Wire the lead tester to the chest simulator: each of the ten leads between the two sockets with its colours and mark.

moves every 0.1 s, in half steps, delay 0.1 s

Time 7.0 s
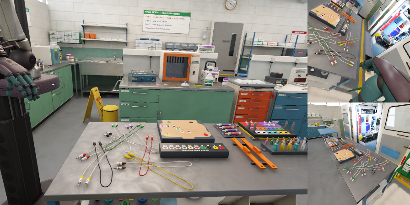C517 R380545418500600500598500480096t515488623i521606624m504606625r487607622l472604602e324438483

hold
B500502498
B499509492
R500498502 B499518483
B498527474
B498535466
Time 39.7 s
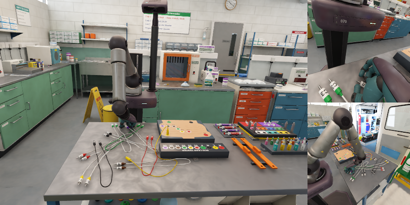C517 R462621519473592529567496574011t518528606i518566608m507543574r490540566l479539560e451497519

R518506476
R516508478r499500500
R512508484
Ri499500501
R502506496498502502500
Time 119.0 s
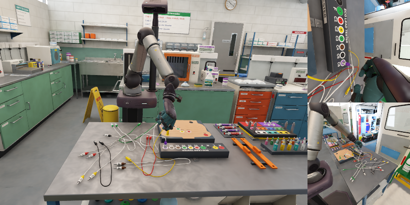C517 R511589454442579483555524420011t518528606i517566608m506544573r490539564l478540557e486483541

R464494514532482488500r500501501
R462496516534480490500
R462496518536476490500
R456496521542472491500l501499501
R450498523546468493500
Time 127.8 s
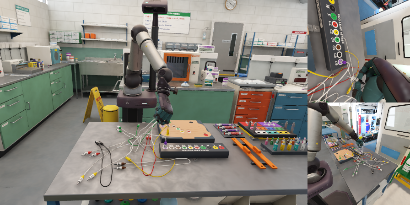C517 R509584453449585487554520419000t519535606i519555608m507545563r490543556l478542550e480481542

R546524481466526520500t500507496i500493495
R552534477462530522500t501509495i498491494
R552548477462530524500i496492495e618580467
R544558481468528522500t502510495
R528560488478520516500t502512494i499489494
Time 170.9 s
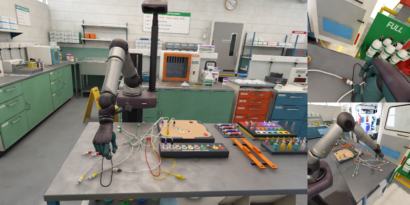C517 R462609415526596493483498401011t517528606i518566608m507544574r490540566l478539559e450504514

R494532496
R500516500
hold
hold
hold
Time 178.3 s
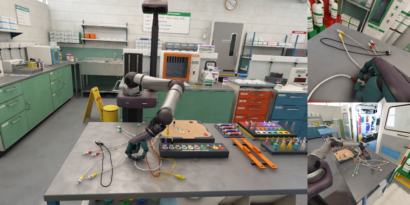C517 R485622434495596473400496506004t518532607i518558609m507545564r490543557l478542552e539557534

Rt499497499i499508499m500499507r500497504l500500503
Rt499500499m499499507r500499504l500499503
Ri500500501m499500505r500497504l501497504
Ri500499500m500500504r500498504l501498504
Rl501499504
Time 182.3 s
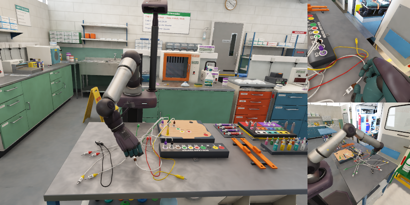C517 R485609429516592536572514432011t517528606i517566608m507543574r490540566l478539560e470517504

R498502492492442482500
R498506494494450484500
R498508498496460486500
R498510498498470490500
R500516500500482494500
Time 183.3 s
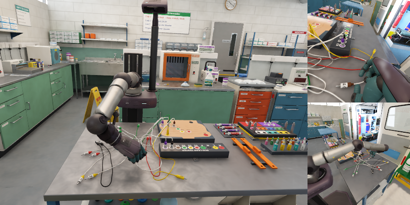C517 R485613427513592537597496477011t517528606i517566608m507543574r490540566l478539560e461544495

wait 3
R500508518500494500500
R500518532500488500500
R502532538500482500500
R502538534500482500500
R502538524500484500500
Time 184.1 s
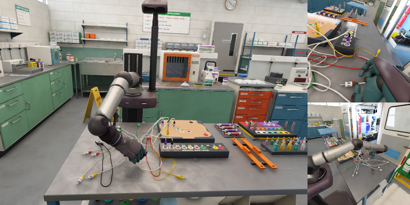C517 R485616430510592538598497482011t517528606i517566608m507543574r490540566l478539560e462542495

R500530514500488500500
R498518506
hold
hold
Rt499500501
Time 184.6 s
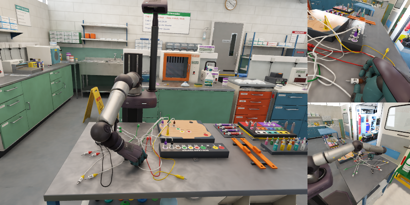C517 R485622433507592539600497491011t518528606i517566608m507543574r490540566l478539560e462546495

hold
Rt499504501i501495500
hold
Rt499504501i500495500
Ri500495500
Rt499502500i500495500
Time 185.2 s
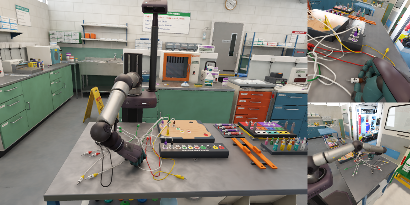C517 R485622433506592539600497491005t519532606i518560608m507543574r490540566l478539560e462546495

Rt499502500i501495500
Rt499500500i500499500
Rt500503499i501496498m500500499r500500499l501500499
Rt500508497i502493496m500500497r500500497l501500497
Rt500510496i502490495
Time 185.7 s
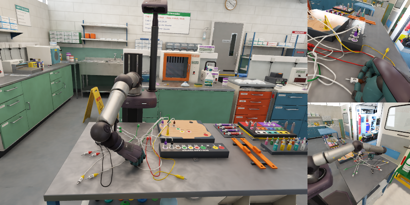C517 R485622433507592539600497491002t519533606i519556608m507543574r490540565l479539559e462546495

Rm500500497r500500497
Rm500500497r500500497l501500497
Rt500509496m500500497
Rt500510496i501491496m500500497r500500497
Rm500500497r500501497l500500498
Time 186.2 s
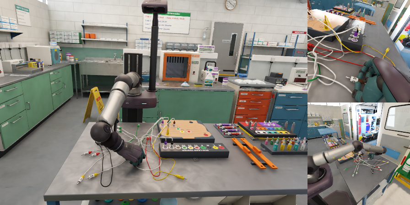C517 R485622433507592539600497491000t519534606i520555607m507544569r490540561l479539555e462546495

hold
Rt500512494i502489494m500500497r500501498l500501498
R500494504t500516492i502486491r500501498
R500484504m500501498
R502464504t500516491i503485491m500501498l500501499
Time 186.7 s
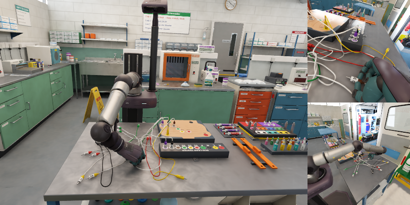C517 R485622433507592539600497491000t519535606i519555608m507544564r490541557l479540552e462546495

R502442504500502500500t500512494i502488493r499501499l500501499
R506422506498510508500t500507496i501492496m500501499e522426516
R512406508496522516500l500501499e538392528
R524394512494534528500r500501499
R532390514492544536500
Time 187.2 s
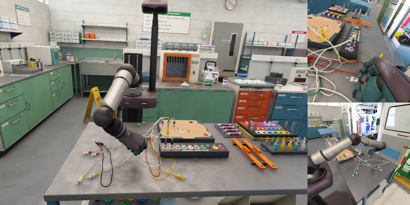C517 R487607433504593537598503482001t518534607i520555608m507545563r490542556l478542551e466532498

R544392515491552540500t501510495i501491494
R556400519487554542500t501511494i501490493
R570416523479554540500t501513493i501488492
R582434527468552538500t501514492i502487492
R584456529460546536500t502516491i502486491e609428617
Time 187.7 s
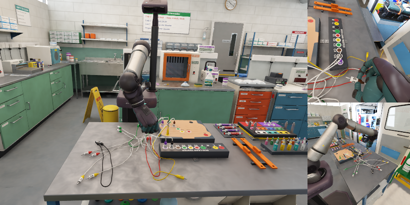C517 R499586437488595528579526444001t518534607i521555608m507545563r490543556l478542551e484502516

R582474529456540537500i502485490
R576490527454532535500
R570500525454526535500
R564508521456522535500
R560514519458522537500
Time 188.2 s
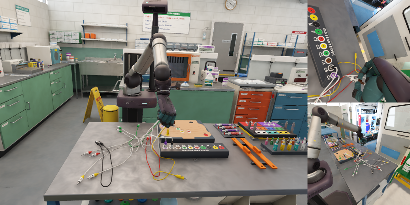C517 R515582442468595501552519417000t519535606i519555608m507545563r490543556l478542551e506491542

R556522519460522538500
R556530519461520540500
R552538517463520542500
R546546513467520540500e627688572
R534550512470518534500e593680551
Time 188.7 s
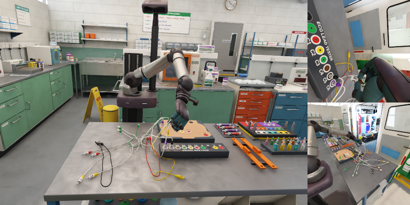C517 R527587445440578482534504406000t519535606i519555608m507545563r490543556l478542551e537511562

R524554510476516528500
R512552506486510518500
R504548504492506510500
R498532502t501514493i503487492
Rt500509495i502491495
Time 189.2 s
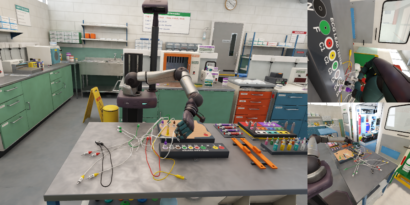C517 R530598446427564478525496403000t519535606i519555608m507545563r490543556l478542551e551542570

Rt499507497i501493496
hold
hold
Rt500508496
hold
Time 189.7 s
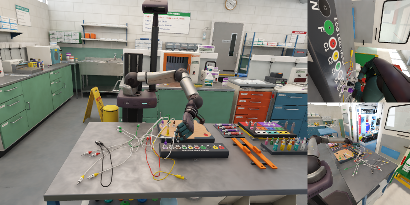C517 R531599447427564478525496403001t518535607i519555608m507545563r490543556l478542551e551544570

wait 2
R502502502496502512500
R504508500492502524500
R508514500490502530500
R506514500490502528500
R502514502492502520500
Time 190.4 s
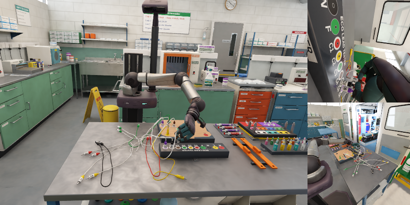C517 R531600446420555477525495403001t518535607i519555608m507545563r490543556l478542551e552552571

R500512502496500510500
R498510502
R498508502
R496508502
R498506502
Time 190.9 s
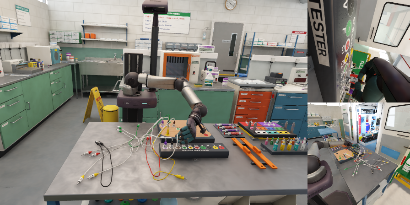C517 R532603446415547475525494403001t518535607i519555608m507545563r490543556l478542551e552560572

hold
R498500502
hold
hold
hold
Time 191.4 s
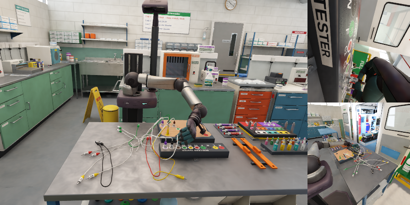C517 R532604446415547475525494403001t518535607i519555608m507545563r490543556l478542551e552560572

R502500502t501511494i502490493
R508500504t501512494i502489493
R506502504i502488493
R504504504
R500508506t502515491i500485489
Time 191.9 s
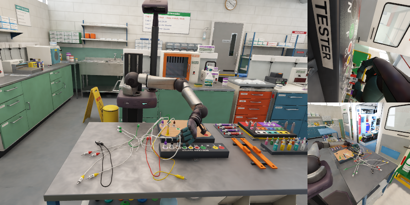C517 R533604446415547475525494403001t518535607i522555609m507545563r490543556l478542551e552560571

R498510506t503517490i501482487
R498512506502500496500t504520488i502481485
R498514504502500492500t504522486i504480484
R498514504502500488500t504524484i505478482
R498518504502500488500t504525483i506477481
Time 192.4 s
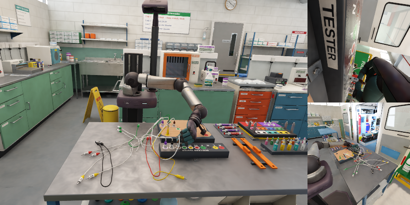C517 R533606447416549475525494403000t517535606i519555609m507545563r490543556l478542551e552560572

R498520504
R498522504
hold
R498516504
hold
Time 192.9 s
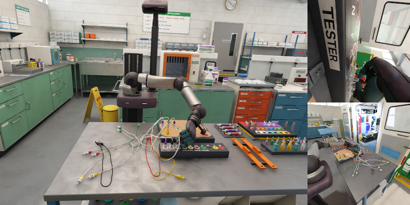C517 R533608447418553476525493403000t516536606i518556609m507545563r490543556l478542551e552559571

hold
hold
R498506500t504521487i505479484
R498500498t504517490i504482488m500500499r500501499
R498494498t503513493i503486491
R498490498t502510495i502489493
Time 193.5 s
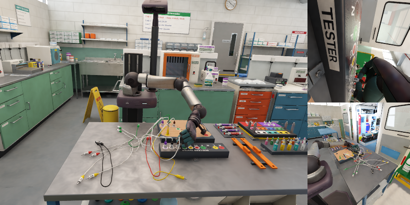C517 R533608447419553476524494403000t516535606i519555609m507545562r490543555l478542551e552559571

R498490500t502508496i502491495
Rt501507496i500492495m500500501
Rt500507496i497493495
Rt500506497r500500501
Ri501494497
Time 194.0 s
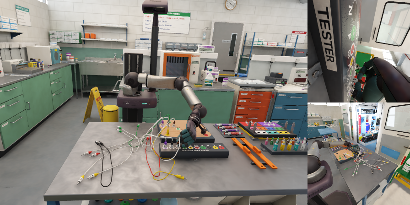C517 R533607446418553476525494403001t518534607i519555609m507545562r490543555l478542551e552558571

Rt500506497i501495497m500500501r500499501l500500501
R500492502t500503498i500499498m500499503r500498502l501499502
R504488504t500498500i500506499m500499506r500499503l501499503
R514472508t500495500i499510499m499499509r500498508l501498507e502494502
R524454512502498498500t500494501i499510500
R516432520510492490500t500496500i499506500m500500506r500499505
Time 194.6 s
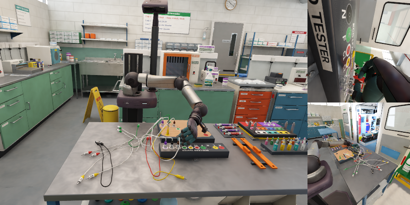C517 R535604447419553476525494403007t518531607i518562608m506544570r490541562l479540556e552557571

R498418528520484482500m500500502r500500502l500500502
R472426536530478474500m500500502r500500502
R453448543536474470500
R441470545540474470500
R439482543542474469500
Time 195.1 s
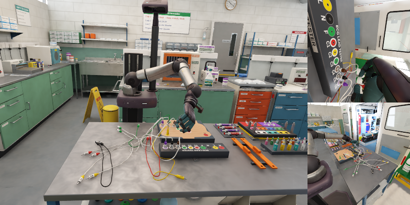C517 R531590454432569477538507408011t518528607i517566608m506544574r490540566l479540559e547528575

R441486543546474469500
R439488543552474469500
R439488543556474473500e347386422
R437488543558472475500e363424426
R433490545560470479500
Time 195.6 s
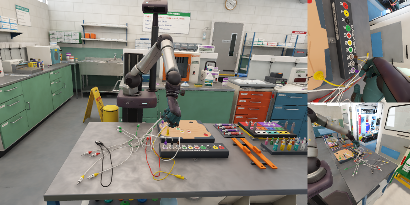C517 R518589463451587497559530425011t518528607i517566608m506544575r490540566l479540559e518490561

R429492549562468481500
R425496555564464485500
R419500559562460489500
R411504565556454489500
R407508571550448487500
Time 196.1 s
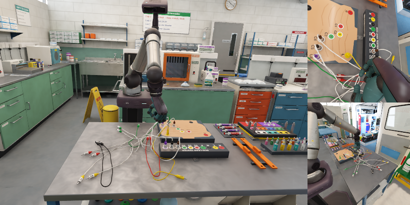C517 R502588475457587525579550464011t518528607i517566608m506544575r490540566l479540559e497484547

R405512573544444481500e459510457
R409514571538442478500e461510458
R411518569534442472500e461512458
R413522567530444468500
R415530565530444466500
